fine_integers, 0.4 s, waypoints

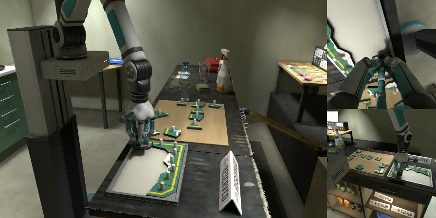R 442 -323 67, -1 0 -100, -22 97 0, 7, tips 0 -11 147, 11 -3 147, 7 9 147, -7 10 147, -11 -4 147. Base. Camera 614 -1094 505, -11 92 -38, 99 12 0
44152,-32308,6679,3523,-31166,-69,744,0,-1086,14662,1090,-334,14680,709,950,14730,-729,1009,14666,-1133,-361,14690,0,0,0

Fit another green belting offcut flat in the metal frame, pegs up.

44068,-32460,5474,3515,-31208,-27,0,0,-102,14090,-66,11,13974,-235,-251,13871,74,-159,13898,131,69,13929,3,0,-1
